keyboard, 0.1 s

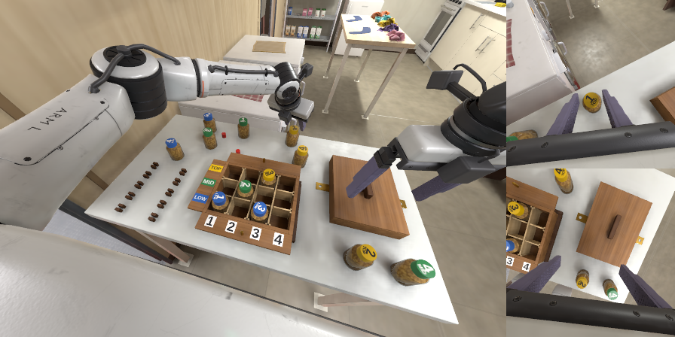R 277 313 189, 1 99 11, 100 0 -5, 128. L 157 400 536, 33 82 47, 82 0 -57, 51. Base. Head 15 51. Camera 501, 0 78 63, 100 0 0

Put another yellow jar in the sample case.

L> f6
